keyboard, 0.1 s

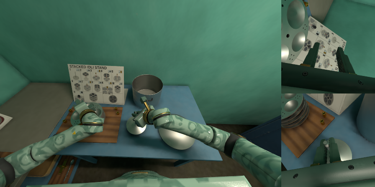R -33 477 281, -56 67 49, 65 0 76, 8. L -339 429 312, -69 25 68, -18 -97 18, 40. Base. Head -2 47. Camera 623, 0 73 68, 100 0 0

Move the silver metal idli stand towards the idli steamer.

R> x8
